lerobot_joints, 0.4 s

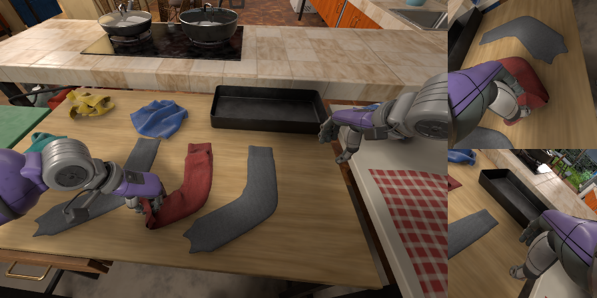R joints 120 76 -102 124 -121 55 -132, 479 -259 952, 0 0 -100, 98 19 0, 50, tips 15 15 124, 21 79 125, 4 80 125, -13 80 122. L joints 76 68 -73 122 73 -53 -14, 381 190 831, -7 15 -99, -42 89 16, 8, tips 15 -35 124, 20 -58 125, 4 -59 125, -13 -59 121. Torso joints 426. Base. Head 0 49. Camera 166 0 1305, 66 0 -75, 0 -100 0
{"right_j1.pos": 119.7, "right_j2.pos": 75.9, "right_j3.pos": -102.2, "right_j4.pos": 124.4, "right_j5.pos": -121.5, "right_j6.pos": 54.6, "right_j7.pos": -131.7, "right_grip.pos": 52, "right_thumb_x.pos": 15.1, "right_thumb_y.pos": 14.6, "right_thumb_z.pos": 124.0, "right_index_x.pos": 20.8, "right_index_y.pos": 79.0, "right_index_z.pos": 125.3, "right_middle_x.pos": 3.9, "right_middle_y.pos": 79.7, "right_middle_z.pos": 125.0, "right_ring_x.pos": -12.6, "right_ring_y.pos": 80.3, "right_ring_z.pos": 121.8, "left_j1.pos": 75.7, "left_j2.pos": 68.5, "left_j3.pos": -73.4, "left_j4.pos": 122.2, "left_j5.pos": 73.0, "left_j6.pos": -52.8, "left_j7.pos": -13.9, "left_grip.pos": 9, "left_thumb_x.pos": 14.8, "left_thumb_y.pos": -35.0, "left_thumb_z.pos": 124.4, "left_index_x.pos": 20.3, "left_index_y.pos": -58.2, "left_index_z.pos": 125.5, "left_middle_x.pos": 4.1, "left_middle_y.pos": -58.7, "left_middle_z.pos": 125.3, "left_ring_x.pos": -12.9, "left_ring_y.pos": -58.6, "left_ring_z.pos": 121.1, "t1.pos": 426.2, "forward.pos": 0.0, "left.pos": 0.0, "turn_left.pos": 0.0, "pan.pos": 0.1, "tilt.pos": 48.7}

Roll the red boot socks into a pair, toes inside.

{"right_j1.pos": 119.6, "right_j2.pos": 75.9, "right_j3.pos": -102.2, "right_j4.pos": 124.4, "right_j5.pos": -121.4, "right_j6.pos": 54.6, "right_j7.pos": -131.7, "right_grip.pos": 52, "right_thumb_x.pos": 15.3, "right_thumb_y.pos": 14.2, "right_thumb_z.pos": 123.9, "right_index_x.pos": 20.8, "right_index_y.pos": 79.2, "right_index_z.pos": 125.3, "right_middle_x.pos": 3.8, "right_middle_y.pos": 79.6, "right_middle_z.pos": 124.9, "right_ring_x.pos": -12.7, "right_ring_y.pos": 80.8, "right_ring_z.pos": 121.7, "left_j1.pos": 81.7, "left_j2.pos": 58.1, "left_j3.pos": -75.5, "left_j4.pos": 119.5, "left_j5.pos": 68.5, "left_j6.pos": -73.0, "left_j7.pos": -5.0, "left_grip.pos": 8, "left_thumb_x.pos": 15.8, "left_thumb_y.pos": -36.0, "left_thumb_z.pos": 124.4, "left_index_x.pos": 21.3, "left_index_y.pos": -58.2, "left_index_z.pos": 125.5, "left_middle_x.pos": 3.6, "left_middle_y.pos": -58.3, "left_middle_z.pos": 125.6, "left_ring_x.pos": -12.9, "left_ring_y.pos": -58.6, "left_ring_z.pos": 121.1, "t1.pos": 426.2, "forward.pos": 0.0, "left.pos": 0.0, "turn_left.pos": 0.0, "pan.pos": 0.1, "tilt.pos": 48.7}
